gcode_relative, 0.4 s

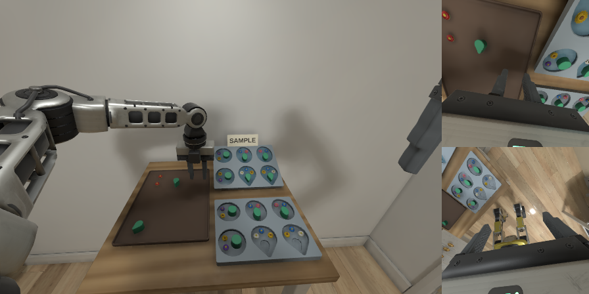R 343 -138 334, 0 0 -100, 0 -100 0, 110. L 483 304 76, 0 0 -100, 44 -90 0, 32. Base. Camera 121 40 431, 78 39 -49, 44 -90 0

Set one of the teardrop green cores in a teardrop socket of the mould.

T2 G91 G1 X-7.6 Y76.7 Z-13.1 A-0.4 B-0.2 C-1.0 S31.8
